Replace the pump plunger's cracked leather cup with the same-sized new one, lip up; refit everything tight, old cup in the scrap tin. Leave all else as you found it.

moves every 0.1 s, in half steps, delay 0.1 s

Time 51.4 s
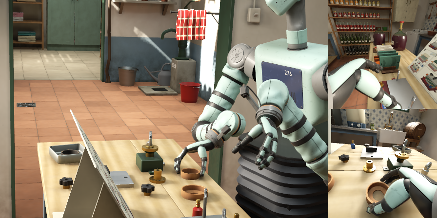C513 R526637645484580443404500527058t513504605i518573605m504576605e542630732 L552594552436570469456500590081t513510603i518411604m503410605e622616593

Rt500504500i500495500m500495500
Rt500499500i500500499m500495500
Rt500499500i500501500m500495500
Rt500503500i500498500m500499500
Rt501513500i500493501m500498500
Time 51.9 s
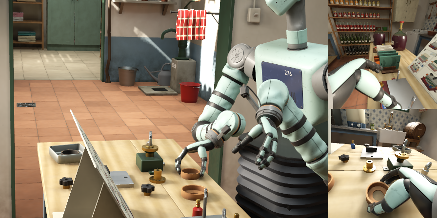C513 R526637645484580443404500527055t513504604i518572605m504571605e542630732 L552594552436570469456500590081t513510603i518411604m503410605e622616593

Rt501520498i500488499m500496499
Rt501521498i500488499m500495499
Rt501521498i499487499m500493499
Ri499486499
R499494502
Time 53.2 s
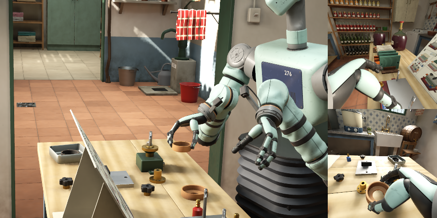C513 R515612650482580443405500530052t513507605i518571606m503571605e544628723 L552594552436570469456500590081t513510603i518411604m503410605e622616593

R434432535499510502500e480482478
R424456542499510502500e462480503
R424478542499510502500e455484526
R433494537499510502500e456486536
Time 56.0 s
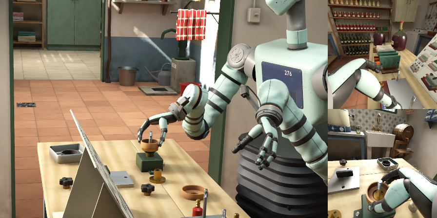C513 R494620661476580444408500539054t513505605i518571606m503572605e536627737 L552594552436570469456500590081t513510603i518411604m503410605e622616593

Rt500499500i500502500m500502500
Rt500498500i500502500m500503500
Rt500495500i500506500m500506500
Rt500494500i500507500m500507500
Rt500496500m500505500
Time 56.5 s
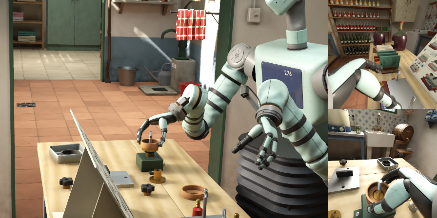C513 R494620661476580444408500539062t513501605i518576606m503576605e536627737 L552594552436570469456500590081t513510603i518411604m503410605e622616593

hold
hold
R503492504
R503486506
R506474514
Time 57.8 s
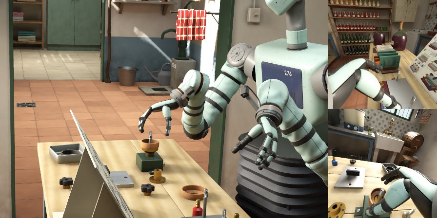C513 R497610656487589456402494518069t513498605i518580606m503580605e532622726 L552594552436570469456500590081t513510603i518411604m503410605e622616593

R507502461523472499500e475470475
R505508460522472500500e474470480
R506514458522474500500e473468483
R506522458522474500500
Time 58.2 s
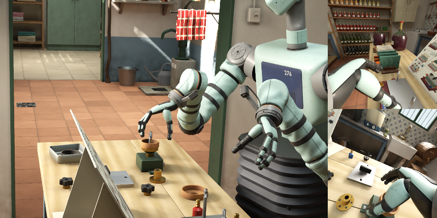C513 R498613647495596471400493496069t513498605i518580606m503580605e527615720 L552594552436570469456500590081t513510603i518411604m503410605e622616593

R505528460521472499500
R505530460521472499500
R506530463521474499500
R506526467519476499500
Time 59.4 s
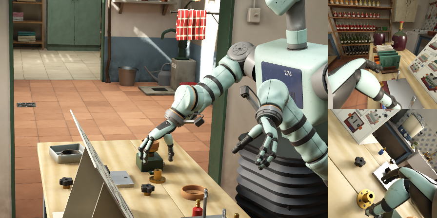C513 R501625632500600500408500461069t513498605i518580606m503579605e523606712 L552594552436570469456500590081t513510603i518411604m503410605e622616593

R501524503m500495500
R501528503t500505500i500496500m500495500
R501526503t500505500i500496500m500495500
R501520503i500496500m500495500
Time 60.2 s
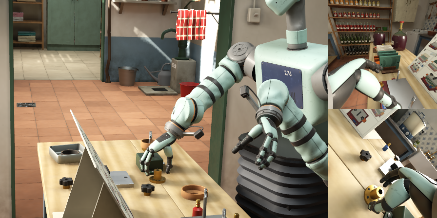C513 R501634632500600500408500461048t513509605i518570606m503568605e524608714 L552594552436570469456500590081t513510603i518411604m503410605e622616593

Rt500504500i500495500m500495500
Rt500504500i500495500m500495500
Rt500504500i500495500m500495500
Rt500504500i500494500m500495500
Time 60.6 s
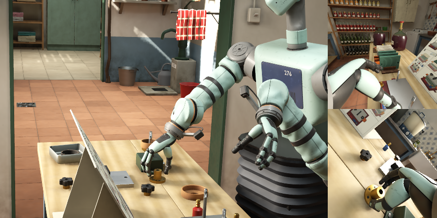C513 R501634632500600500408500461038t513513605i518565606m503562605e523608714 L552594552436570469456500590081t513510603i518411604m503410605e622616593

Rt500504500i500494500m500495500
Rt500504500i500494500m500495500
Rt500505500i500494500m500495500
Rt500505500i500494500m500495500
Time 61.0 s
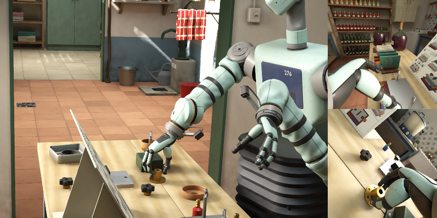C513 R501634632500600500408500461027t513517605i518558606m504556605e523608714 L552594552436570469456500590081t513510603i518411604m503410605e622616593

Rt500505500i500494500m500495500
Rt500505500i500494500m500495500
Rt499500500i500494500m500495500
Rt500506499i500495499m500498499
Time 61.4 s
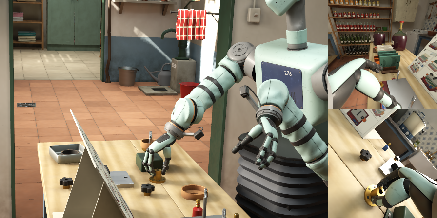C513 R501634632500600500408500461018t513521605i518552606m503551606e523608714 L552594552436570469456500590081t513510603i518411604m503410605e622616593

Rt501513497i499493497m500497498
Rt502520494i499491495m500497497
Ri499491496m500496498
Rt501514496i499492497m500495498
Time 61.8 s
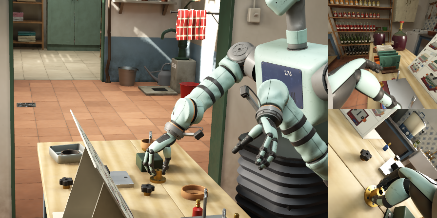C513 R501634632500600500408500461016t513523605i518551605m503551605e524608714 L552594552436570469456500590081t513510603i518411604m503410605e622616593

Rt500512497
R501492503m501494498
R501478503i500491497e492488498
R501462503
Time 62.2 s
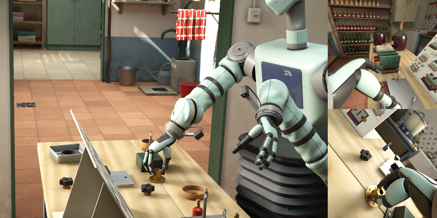C513 R501634632500600500408500461016t513523605i517551605m503551605e523607714 L552594552436570469456500590081t513510603i518411604m503410605e622616593

R500448509
R500436518500502500500t500514496
R495422531500506500500t501515496i499490497m500493498
R492412541500508500500t501517495i499489497m500493497e493490496
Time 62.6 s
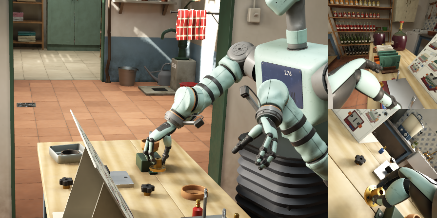C513 R500622634500600500407500462016t513523605i518551605m504551605e522606713 L552594552436570469456500590081t513510603i518411604m503410605e622616593

R489408546500508500500t501518495
R487408550500508500500i499489496e493484492
R486424561501512498500e474474511
R484442573502514501500e432442557
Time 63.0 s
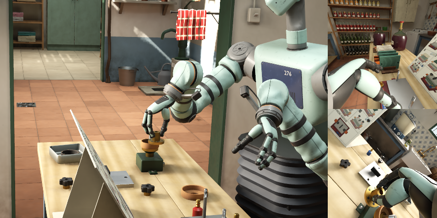C513 R498603644500600498405500468015t513523605i518550606m503551605e519603714 L552594552436570469456500590081t513510603i518411604m503410605e622616593

R483468575502514501500e417426585
R483488570503512499500e438436583
R489506546502508496500e472472553
R498514521501504498500e495500522
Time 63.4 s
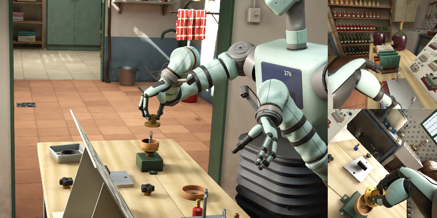C513 R494599659499600499403499477015t513523605i518550605m503551605e506591730 L552593552436570469456500590081t513510603i518411604m503410605e622616593

R502510505e502508505
R502502501
hold
hold
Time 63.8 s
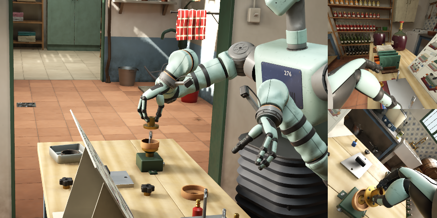C513 R494601660500600499403500477015t513523605i518550605m503551605e506592731 L552594552436570469456500590081t513510603i518411604m503410605e622616593

R503494504
hold
R502500501
R503508499
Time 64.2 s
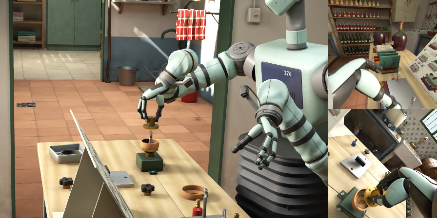C513 R494601660500600499403500477015t513523605i518550605m503551605e507592731 L552594552436570469456500590081t513510603i518411604m503410605e622616593

R503512499e503504499
R502512501e498498504
R501512503500500500500e500502504
R503514504e503506504
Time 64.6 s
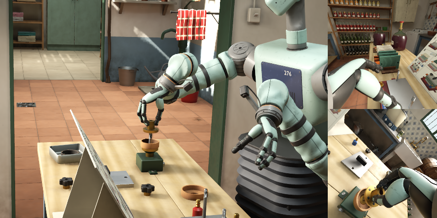C513 R494605659500600500403500478015t513523605i518550605m503551605e507593732 L552594552436570469456500590081t513510603i518411604m503410605e622616593

R504512502e503506504
hold
hold
hold
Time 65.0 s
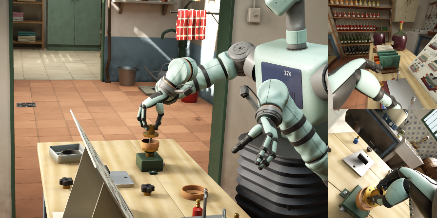C513 R494608659500600500403500477015t513523605i518550605m503551605e507593733 L552594552436570469456500590081t513510603i518411604m503410605e622616593

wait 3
Rt502518494m501493497
hold
hold
R503508504e498498504
R503520504e497496510
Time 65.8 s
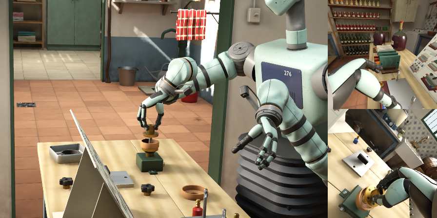C513 R494609659500600500403500478015t513523605i518550605m504551605e507593733 L552594552436570469456500590081t513510603i518411604m503410605e622616593

R502526501e503506508
R502526501
R504520502
R504512502
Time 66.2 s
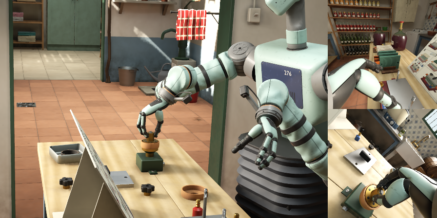C513 R494615659500600500403500478015t513523604i518550605m504551605e507595735 L552594552436570469456500590081t513510603i518411604m503410605e622616593

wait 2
R501496503
hold
Rt501513497i499492498m500494498
Rt500505499i500497499m500498499
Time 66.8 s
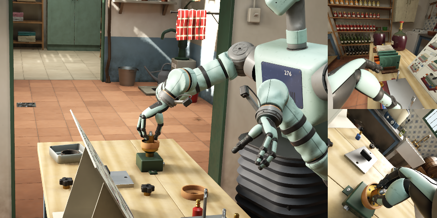C513 R494616659500600500403500478016t513522605i518550606m504551606e508596735 L552594552436570469456500590081t513510603i518411604m503410605e622616593

R502494501t500499500i500501500m500501500
Rt500499500
R504492502t500499500i500502500m500502500
R503478504t500498500i500502500m500503500
R502464505t500495500i500507500m500508500
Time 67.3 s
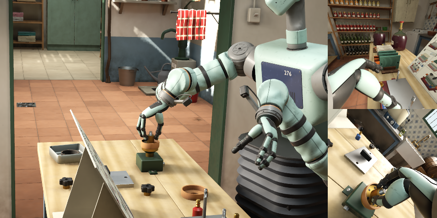C513 R494615659500600500403500478020t513520605i518552606m504553606e507595735 L552594552436570469456500590081t513510603i518411604m503410605e622616593

R501464519500498500500t500490499i500513499m500512499
R501474537t500486500i499517500m500516500
R501504559500496500500t500490500i499514500
R499534574500492500500t500495500m500508500
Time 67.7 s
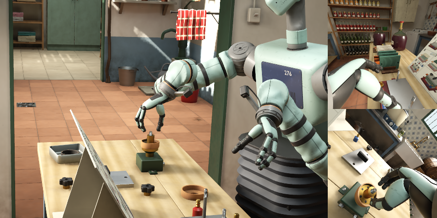C513 R494609665500600499403500476044t513510605i518566606m504567605e506593742 L552594552436570469456500590081t513510603i518411604m503410605e622616593

R499546579501492498500e523546585
R499546576501492498500
R500540565502494501500
R501530555502496501500
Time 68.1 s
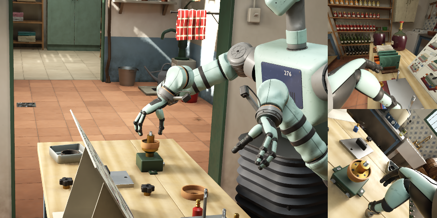C513 R493619681500600499405500470052t513507605i518572606m504572605e511601761 L552594552436570469456500590081t513510603i518411604m503410605e622616593

R500522538500496500500
R500514525
R502506513
hold
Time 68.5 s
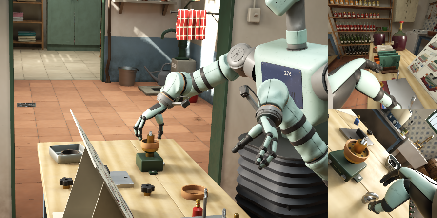C513 R493624689500600500405500468052t513507605i518572606m504572605e514602768 L552594552436570469456500590081t513510603i518411604m503410605e622616593

hold
hold
R502496501
R502498501t500503500i500499500m500497500
R500510500t500505500i500496500m500495500
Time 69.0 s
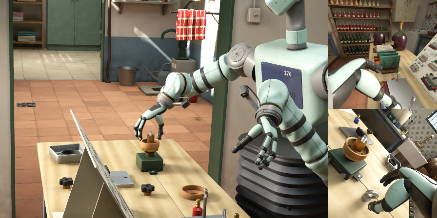C513 R493624689500600500405500468052t513508604i518572606m504572605e514602768 L552594552436570469456500590081t513510603i518411604m503410605e622616593

R500526500t500505500
R499536502t500505500i500496500m500495500
R499542502t500504500i500495500m500495500
R500538500t500504500i500495500m500495500
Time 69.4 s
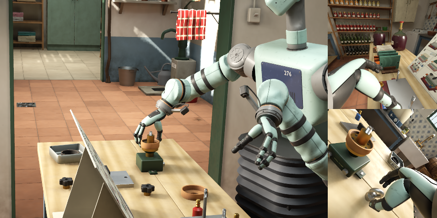C513 R493632689500600500405500468040t513513605i517567606m504565605e517605769 L552594552436570469456500590081t513510603i518411604m503410605e622616593

R502530501t499504500i500495500m500495500
R502520501t499504500i500494500m500495500
R502514501t500504500i500494500m500495500
Rt500504500i500493500m500495500
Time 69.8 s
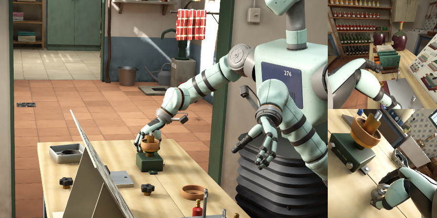C513 R493638689500600500405500468030t513517605i517560606m504559605e519608770 L552594552436570469456500590081t513510603i518411604m503410605e622616593

Rt500504500i500493500m500495500
Rt500504500i500493500m500495500
Rt500505500i500493500m500495500
Rt500501500m500495500
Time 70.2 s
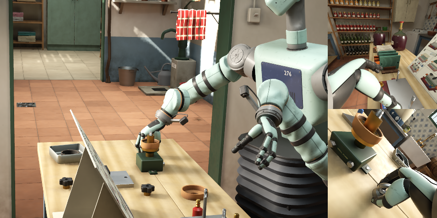C513 R493638689500600500405500468020t513521605i518553606m504554605e519608770 L552594552436570469456500590081t513510603i518411604m503410605e622616593

Ri500498499m500495500
Ri500499499m500497500
Rt501508498i500494498m500500499
Rt501512498i500491498m500499499
